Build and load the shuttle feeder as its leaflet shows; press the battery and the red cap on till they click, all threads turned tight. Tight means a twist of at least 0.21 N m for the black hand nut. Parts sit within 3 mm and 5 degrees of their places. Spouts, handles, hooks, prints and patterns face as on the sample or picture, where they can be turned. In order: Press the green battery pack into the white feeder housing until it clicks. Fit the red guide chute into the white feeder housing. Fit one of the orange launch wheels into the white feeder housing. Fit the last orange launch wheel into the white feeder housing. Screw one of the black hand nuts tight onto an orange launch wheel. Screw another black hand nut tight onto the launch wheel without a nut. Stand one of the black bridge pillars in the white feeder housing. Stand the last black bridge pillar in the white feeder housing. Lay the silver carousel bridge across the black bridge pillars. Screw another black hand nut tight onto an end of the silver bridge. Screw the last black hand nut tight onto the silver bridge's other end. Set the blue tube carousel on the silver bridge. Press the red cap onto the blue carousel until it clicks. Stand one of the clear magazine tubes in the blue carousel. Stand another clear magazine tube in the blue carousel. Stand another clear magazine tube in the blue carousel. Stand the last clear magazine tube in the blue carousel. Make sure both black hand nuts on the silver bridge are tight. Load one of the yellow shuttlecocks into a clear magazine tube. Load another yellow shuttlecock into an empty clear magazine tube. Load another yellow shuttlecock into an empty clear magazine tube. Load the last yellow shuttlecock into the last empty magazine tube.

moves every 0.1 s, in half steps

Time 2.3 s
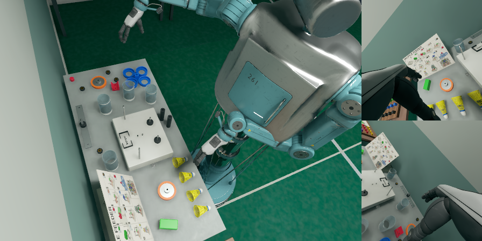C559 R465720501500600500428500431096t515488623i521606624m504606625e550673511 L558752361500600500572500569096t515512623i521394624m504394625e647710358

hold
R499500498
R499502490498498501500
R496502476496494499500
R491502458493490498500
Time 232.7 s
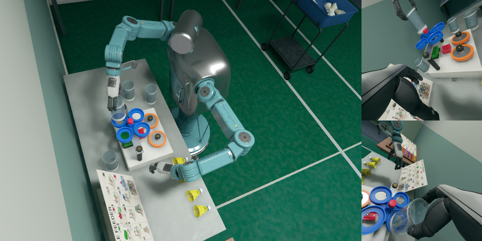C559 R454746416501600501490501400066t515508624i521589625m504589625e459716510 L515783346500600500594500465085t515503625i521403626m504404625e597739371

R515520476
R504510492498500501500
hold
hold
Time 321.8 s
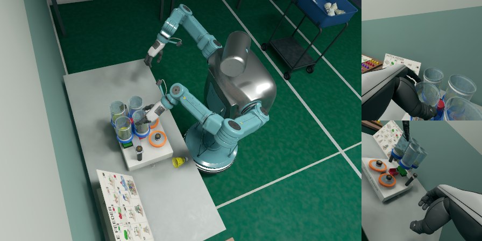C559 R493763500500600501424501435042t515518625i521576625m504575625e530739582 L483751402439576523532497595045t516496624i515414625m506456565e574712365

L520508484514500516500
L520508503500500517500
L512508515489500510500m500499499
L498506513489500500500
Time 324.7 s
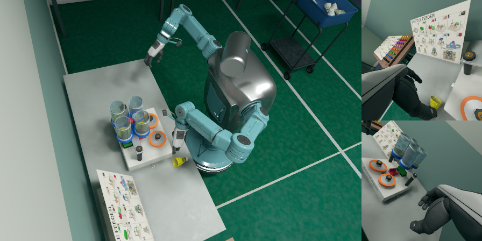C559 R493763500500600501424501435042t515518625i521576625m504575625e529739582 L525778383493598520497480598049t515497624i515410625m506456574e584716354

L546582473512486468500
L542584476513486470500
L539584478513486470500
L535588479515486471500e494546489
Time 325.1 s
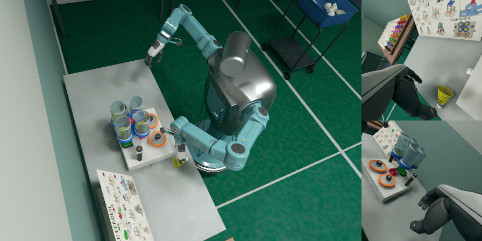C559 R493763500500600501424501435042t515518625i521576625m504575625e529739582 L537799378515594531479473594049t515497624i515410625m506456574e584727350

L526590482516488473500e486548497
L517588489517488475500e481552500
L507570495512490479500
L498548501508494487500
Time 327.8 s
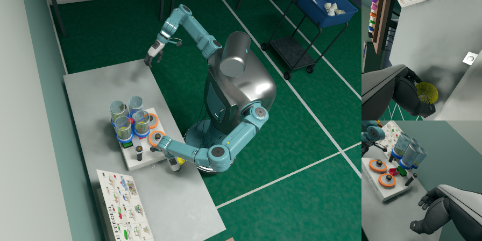C559 R493763500500600501424501435042t515518625i521576625m504575625e529739582 L535829379528585544464467587037t515489624i516419626m506456573e573748355

Lm500500497
Lm500500497
Lt500492500m500500497
L500496500m500500497
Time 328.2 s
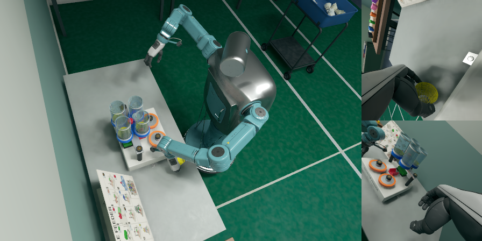C559 R493763500500600501424501435042t515518625i521576625m504575625e529739582 L535829379528585544464467587036t515489624i515420625m506456568e573748355

L500482500
L498460501499500503500m500500497e505472496
L498432501496502506500e511452494
L501410502493506509500m500500497
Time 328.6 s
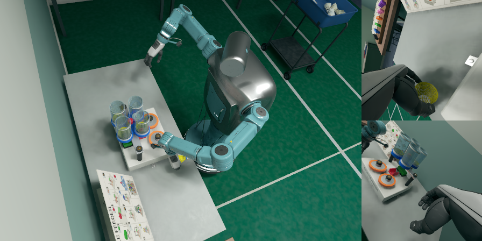C559 R493763500500600501424501435042t515518625i521576625m504575625e529739582 L535818379526587542466468588036t515489624i515420625m506456565e574742354

L498398505491510516500
L493394509487514522500
L488394513486516526500
L485396518486516526500e522436503
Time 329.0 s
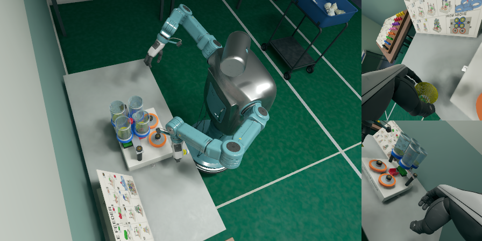C559 R493763500500600501424501435042t515518625i521576625m504575625e530739582 L533799381516593533479471593036t515489624i515420625m506456563e580728352

L480398520488514526500e519436510
L475400524489516527500
L470402528489516527500
L468406529490514527500
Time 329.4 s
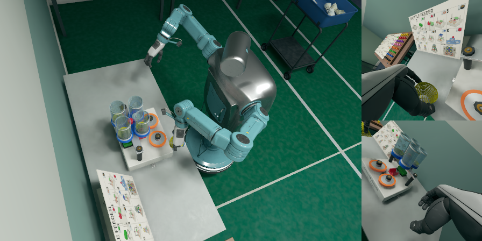C559 R493763500500600501424501435042t515518625i521576625m504575625e529739582 L526774386497598522497478598036t515489624i515420625m506456563e583716355

L462408531493514528500
L459410534494516530500e506458523
L456414537494516530500e501460527
L452416538496516529500e501466525
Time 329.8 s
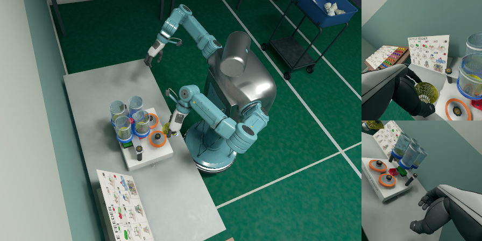C559 R493762500500600501424501435042t515518625i521576625m504575625e529739582 L516755393478596518513484598036t515489624i515420625m506456563e584707360

L450422539498516530500e496474525
L447424542499514532500e494476525
L445426543498514530500e491478529
L442430546498516530500e489482527
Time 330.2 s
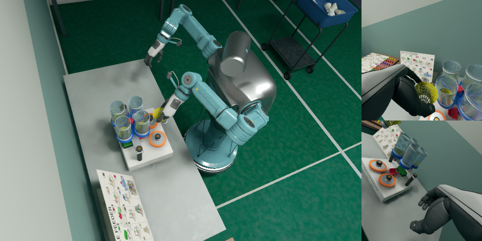C559 R493763500500600501424501435042t515518625i521576625m504575625e529739582 L504738403459589521526490596036t515489624i515420625m506456563e582701366

L438436548501516532500e484488527
L435440549503516533500e480492528
L431448550505516532500e477498530
L428458554504514530500
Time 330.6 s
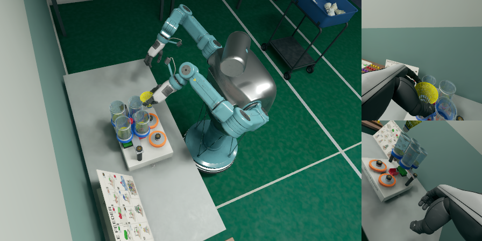C559 R493763500500600501424501435042t515518625i521576625m504575625e529739582 L489725414443577528539496592036t515489624i515420625m506456563e578700372

L431480550506514528500
L438500546505512526500
L460522529506510521500
L479534514505508515500
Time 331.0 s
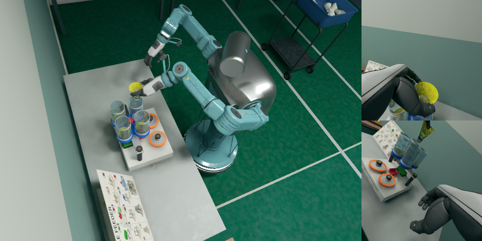C559 R493763500500600501424501435042t515518625i521576625m504575625e529739582 L477726422434566536547500588036t515489624i515420625m506456563e572703376

L492524503
hold
hold
hold
hold
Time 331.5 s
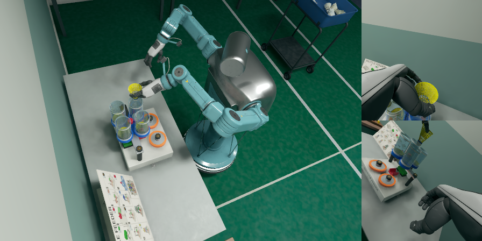C559 R493763500500600501424501435042t515518625i521576625m504575625e529739582 L476728423433564537548500588036t515489624i515420625m506456563e571705375

L499510498499498498500
L499518498499496496500
L499524498e497500503
L499528498
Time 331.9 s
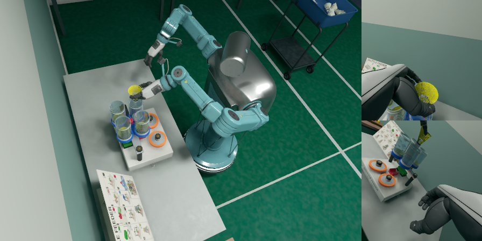C559 R493763500500600501424501435042t515518625i521576625m504575625e529739582 L476731422433566536547500588036t515489624i515420625m506456563e570706375

L499538498
L500552500
L500556500
L500554500t500494500i501506500m500499500e492518494
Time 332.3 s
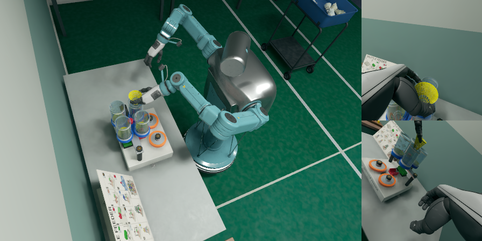C559 R493763500500600501424501435042t515518625i521576625m504575625e529739582 L476740422433566536547500588036t515489624i515420625m506456563e569710374

L500540500t500498500i500502500e494510500
L501526502t500501500i500499500m500501500
L500512500t500501500i500499500m500501500
Lt500502500i500498500
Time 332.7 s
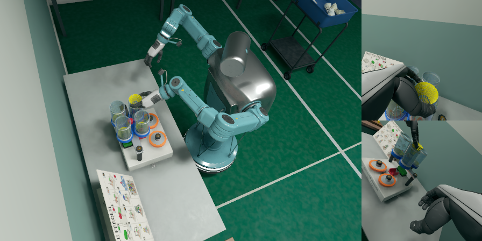C559 R493763500500600501424501435042t515518625i521576625m504575625e529739582 L476748422433565536547500588038t515490625i515418625m506456563e568712373

Lt500502500i500498500
Lt500505500i500494500m500500502
Lt500507500i500492500m500500506
Li500493500m500500508
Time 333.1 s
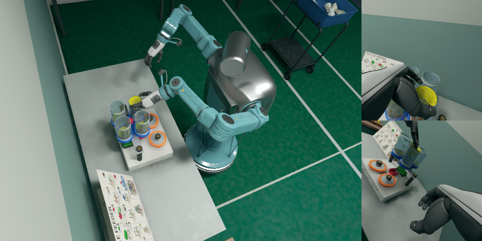C559 R493763500500600501424501435042t515518625i521576625m504575625e529739582 L476748422433566536547500588045t515495625i515412625m506457565e568712373

hold
Lm500500505
L499502503498500494500t500504500i500496500
L499504503493498486500m500500502
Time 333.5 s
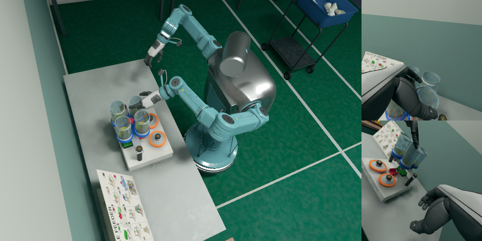C559 R493763500500600501424501435042t515518625i521576625m504575625e529739582 L476748422434567535547499588052t515499625i515408625m506457573e567712374

L499508503491496486500t500496500i500505500m500500501
L499514503t500496500i500505500m500500501
L500516500i500505500
L499514498t500496500i500503500
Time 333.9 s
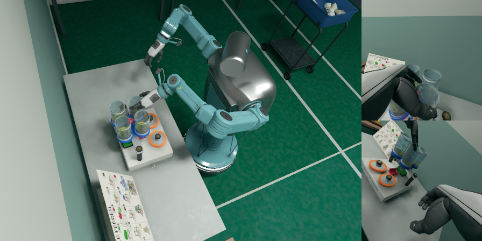C559 R493763500500600501424501435042t515518625i521576625m504575625e529739582 L476751423438572531545500589048t515497625i515411625m506457574e566712376

L502510499
L506506500499500504500t500501500i500501500
L506504504496500506500t500498500i500504500m500500499
L503500514488500502500t500493500i501509500m500500497
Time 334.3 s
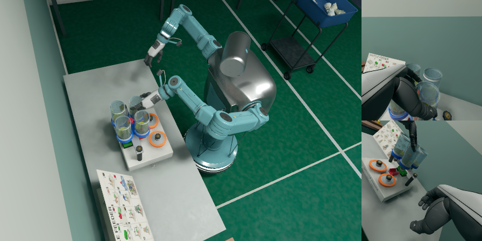C559 R493763500500600501424501435042t515518625i521576625m504575625e529739582 L477752422437571531545501589047t515496625i515412625m506457574e566712376

L493496517487500494500t501489500i501511500
L479496507494498483500m500500497
L478498491508500482500t500489500i500512500m500500497
L487502477520500491500t500489500m500500497e507508478
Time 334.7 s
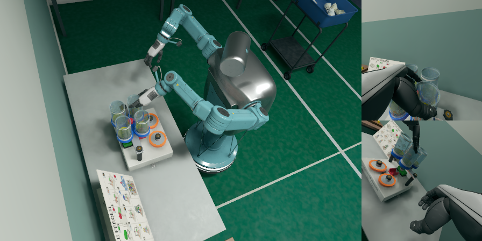C559 R493763500500600501424501436042t515518625i521576625m504575625e529739582 L474752424443577528545501589045t515495624i515414625m506457570e563712380

L504504471522500503500m500500497
L520504478518500515500t501489500m500500497
L528506494506500521500
L526506514491500522500m500500497
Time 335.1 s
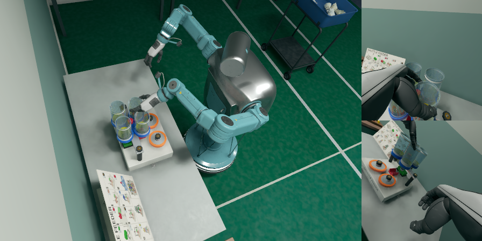C559 R493763500500600501424501435042t515518625i521576625m504575625e529739582 L477752420437568536545495589045t515495624i515414625m506456566e568713372

L513504525483498511500
L494502525481498494500
L483500517486500486500m500499498
L482500502498500484500
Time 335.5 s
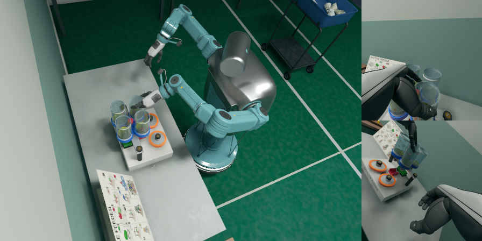C559 R493763500500600501424501435042t515518625i521576625m504575625e529739582 L477752424437572527545506589045t515495624i515414625m506456564e565711378

L487502492509500488500
L495502487511500496500e506502487
L503504490510500503500
L507504495504500505500
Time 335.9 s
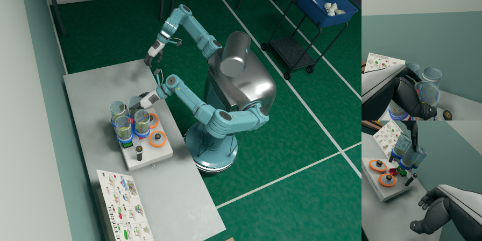C559 R493763500500600501424501435042t515518625i521576625m504575625e529739582 L476752422440574531545499589045t515495624i515414625m506455563e565712377

L506504500499500504500
L503504501
L501504502t500495500i500506500
Lt501500500i500500501
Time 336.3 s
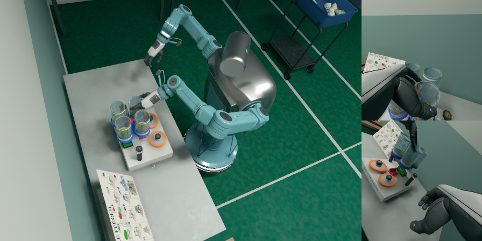C559 R493763500500600501424501435042t515518625i521576625m504575625e529739582 L476752422438572531545500589045t515495624i515414626m506455563e566712376

Lt500501500i500499500
Lt500501500i500498500
Lt499502500
Lt500503500i500497500
Lt500506500i500494500m500501504
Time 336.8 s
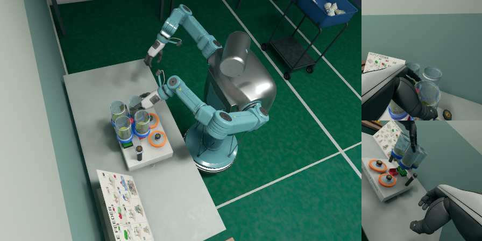C559 R493763500500600501424501435042t515518625i521576625m504575625e529739582 L476753422438572532545499589051t515498624i515410626m506456563e566712376

L498500501498500501500t500504500i500494500m500500506
Lm500500507
L500500500m500500506
Lm500501505
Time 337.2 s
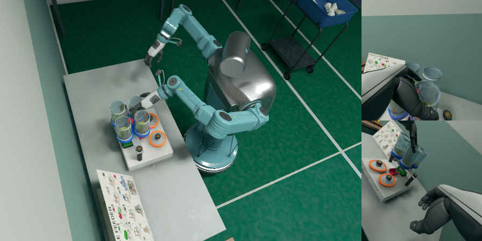C559 R493763500500600501424501435042t515518625i521576625m504575625e529739582 L476753422438572531545500589056t515502624i515405626m506456571e565712376

hold
Lm500500502
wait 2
L500482500
L501462497
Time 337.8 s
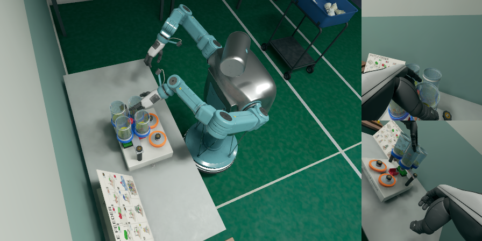C559 R493763500500600501424501435042t515518625i521576625m504575625e529739582 L476750422438572531545500589056t515502624i515405626m506456574e566712376

L512456492499504496500
L525462480497510492500
L545474460493518487500e548482451
L567486444489526483500e565488432
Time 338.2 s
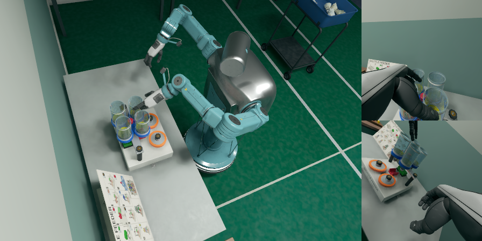C559 R493763500500600501424501435042t515518625i521576625m504575625e529739582 L484743416446577534553500585056t515502624i515405626m506456574e572708371

L579496436487528481500e574496427
L583502434485528482500e578506427
L583506434484528480500e578512434
L583510434484530480500e579516442
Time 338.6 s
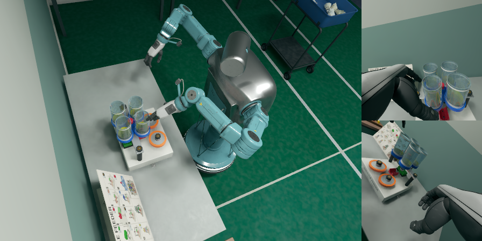C559 R493763500500600501424501435042t515518625i521576625m504575625e530739582 L503744402465587534570500571056t515502624i515405626m506456574e589709355

L581512435483530483500
L581514435482530485500
L581514437480528486500
L581516437479528484500
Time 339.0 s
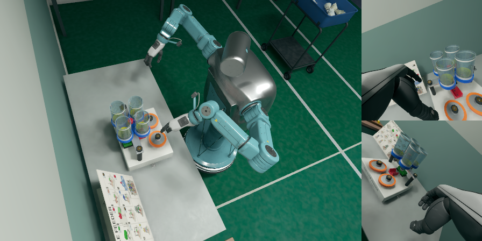C559 R493763500500600501424501435042t515518625i521576625m504575625e529739582 L521748388481594527584501555056t515502624i515405626m506456574e606715344

L581520437480528486500
L581522437479530488500e583538477
L582524439477530489500e582542481
L580528439477528489500e578546487
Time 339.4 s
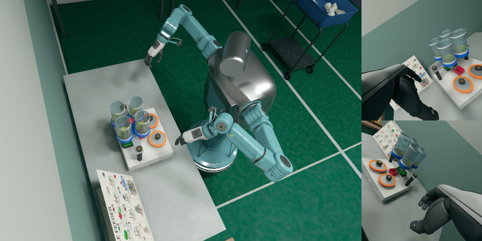C559 R493762500500600501424501435042t515518625i521576625m504575625e529739582 L540753374494599515594501535056t515502624i515405626m506456574e624724339

L577536443478528491500
L571540449478528493500
L550540463483522493500
L529534479488514496500
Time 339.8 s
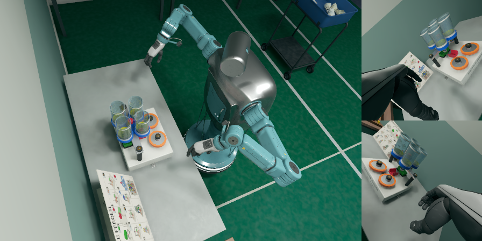C559 R493763500500600501424501435042t515518625i521576625m504575625e530739582 L553761364500600502598500518056t515502624i515405626m506456574e639735338

L512520492
L503506497497502499500
hold
hold
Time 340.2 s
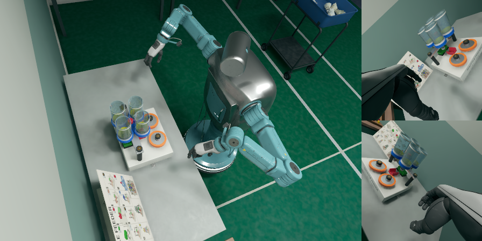C559 R493763500500600501424501435042t515518625i521576625m504575625e529739582 L554763363500600500599500516056t515502624i515405626m506456574e641737338

hold
hold
hold
hold
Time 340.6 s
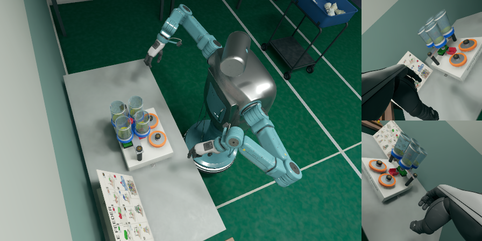C559 R493763500500600501424501435042t515518625i521576625m504575625e529739582 L554763363500600500599500516056t515502624i515405626m506456574e641737338

hold
hold
hold
hold
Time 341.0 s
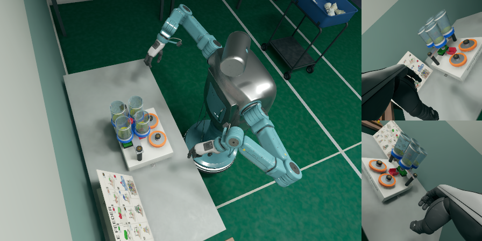C559 R493763500500600501424501435042t515518625i521576625m504575625e529739582 L554763363500600500599500516056t515502624i515405626m506456574e641737338

done
